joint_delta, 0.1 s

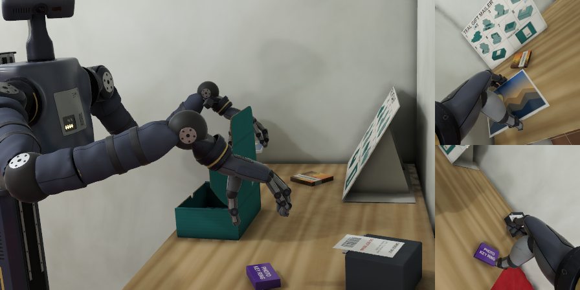R joints 62 45 -47 74 71 -62 -10, 691 -304 139, 11 6 -99, 89 45 12, 76, tips 15 1 125, 21 92 125, 4 92 125, -12 93 122, -28 94 108. L joints 6 36 27 114 41 -88 -2, 484 467 100, 12 1 -99, -99 -8 -12, 96, tips 16 13 122, 20 -103 125, 3 -103 125, -13 -102 122, -28 -106 100. Torso joints 665. Base. Camera 943 -1356 510, -29 93 -21, 96 28 -6

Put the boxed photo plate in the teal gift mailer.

R500500500500500500500501t500500500i500500500m500500500r500500500l500500500 L516513499504509479510490t499472503i500514504m500510501r500504501l500500500 B500500500
